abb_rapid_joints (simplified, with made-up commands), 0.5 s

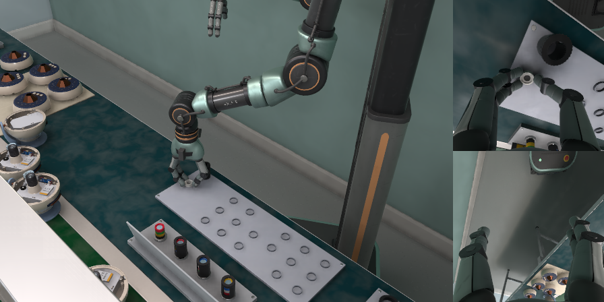R joints 6 0 109 0 -115 -90, 432 -238 265, 0 0 -100, 0 100 0, 126, tips 0 -75 146, 12 74 147, -12 74 147. L joints 1 4 67 4 -69 -9, 391 269 16, 0 0 -100, -99 14 0, 17, tips 0 17 145, 12 -17 146, -12 -17 146. Torso joints 932. Base. Camera 61 1229 893, 18 -77 -61, -97 -23 1
T_ROB_R: MoveAbsJ [5.6,0.0,108.8,-0.1,-114.5,-90.1], v10, fine, tool0;
T_ROB_R: g_MoveTo 126.1;
T_ROB_R: Set_thumb [0.0,-74.9,145.6];
T_ROB_R: Set_index [11.5,73.6,146.7];
T_ROB_R: Set_middle [-11.5,73.6,146.7];
T_ROB_L: MoveAbsJ [1.4,3.7,67.2,3.8,-68.7,-9.3], v10, fine, tool0;
T_ROB_L: g_MoveTo 16.6;
T_ROB_L: Set_thumb [0.0,16.8,144.9];
T_ROB_L: Set_index [11.5,-16.8,146.2];
T_ROB_L: Set_middle [-11.5,-16.9,146.2];
Set_torso [931.5];
Set_base [0.0,0.0,0.0];

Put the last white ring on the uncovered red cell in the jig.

T_ROB_R: MoveAbsJ [5.6,0.0,109.0,-0.1,-114.6,-90.1], v10, fine, tool0;
T_ROB_L: MoveAbsJ [-0.1,4.0,71.2,4.0,-71.3,-9.1], v40, fine, tool0;
T_ROB_L: g_MoveTo 13.5;
T_ROB_L: Set_thumb [0.0,14.9,144.3];
T_ROB_L: Set_index [11.5,-15.0,146.1];
T_ROB_L: Set_middle [-11.5,-15.4,146.2];
